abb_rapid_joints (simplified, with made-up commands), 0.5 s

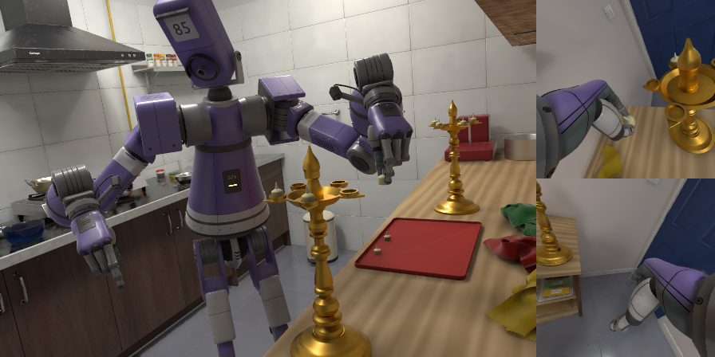R joints 5 46 25 126 61 -82 18, 381 -331 193, 0 25 -97, 100 0 0, 52, tips 15 1 125, 15 93 126, 6 43 74, -10 40 66. L joints 75 27 -23 94 44 -99 16, 577 177 334, -1 -7 -100, -97 24 -1, 7, tips 15 -31 124, 15 -61 125, 7 -45 63, -10 -43 55. Torso joints 502. Base. Camera 1231 -257 505, -94 29 -19, 32 94 -12
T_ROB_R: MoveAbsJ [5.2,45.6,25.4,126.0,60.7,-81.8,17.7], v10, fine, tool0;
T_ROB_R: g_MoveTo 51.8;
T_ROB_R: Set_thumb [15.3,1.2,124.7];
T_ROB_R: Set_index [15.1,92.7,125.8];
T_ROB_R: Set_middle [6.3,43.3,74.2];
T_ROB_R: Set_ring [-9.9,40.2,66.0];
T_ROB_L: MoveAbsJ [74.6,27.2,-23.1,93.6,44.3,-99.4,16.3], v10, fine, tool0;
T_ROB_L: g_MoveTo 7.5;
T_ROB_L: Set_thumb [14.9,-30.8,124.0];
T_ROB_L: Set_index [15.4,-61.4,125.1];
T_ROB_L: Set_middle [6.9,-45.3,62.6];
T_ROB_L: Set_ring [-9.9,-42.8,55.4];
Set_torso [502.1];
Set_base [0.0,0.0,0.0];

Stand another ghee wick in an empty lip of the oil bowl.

T_ROB_R: g_MoveTo 52.1;
T_ROB_R: Set_thumb [15.3,0.9,124.7];
T_ROB_R: Set_index [15.1,92.4,125.7];
T_ROB_R: Set_middle [6.3,43.9,73.7];
T_ROB_R: Set_ring [-9.9,40.2,65.7];
T_ROB_L: MoveAbsJ [85.8,16.8,-27.8,76.4,46.7,-95.2,5.6], v200, fine, tool0;
T_ROB_L: g_MoveTo 0.0;
T_ROB_L: Set_thumb [15.9,-44.4,120.0];
T_ROB_L: Set_index [17.4,-48.6,121.1];
T_ROB_L: Set_middle [6.9,-44.5,63.3];
T_ROB_L: Set_ring [-9.9,-42.1,56.2];
Set_base [-0.1,0.1,0.0];
